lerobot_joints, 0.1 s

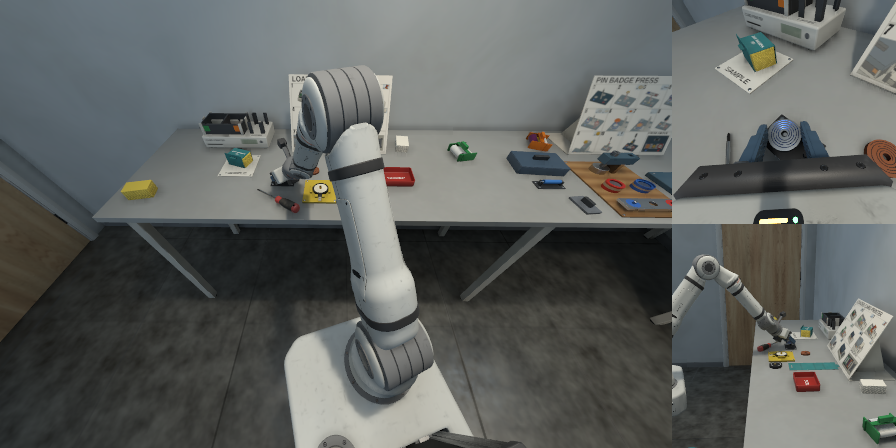R joints -6 32 108 125 18 41, 726 126 34, 72 33 -62, 43 -90 2, 46. Torso joints 339. Base. Camera -2 127 567, 62 -19 -76, -30 -95 0
{"j1.pos": -5.9, "j2.pos": 31.6, "j3.pos": 108.3, "j4.pos": 124.5, "j5.pos": 18.0, "j6.pos": 41.0, "grip.pos": 42, "t1.pos": 339.3, "forward.pos": 0.0, "left.pos": 0.0, "turn_left.pos": 0.0}

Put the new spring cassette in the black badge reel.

{"j1.pos": -6.0, "j2.pos": 31.1, "j3.pos": 108.3, "j4.pos": 122.9, "j5.pos": 17.8, "j6.pos": 42.9, "grip.pos": 33, "t1.pos": 339.3, "forward.pos": 0.2, "left.pos": 0.0, "turn_left.pos": 0.0}
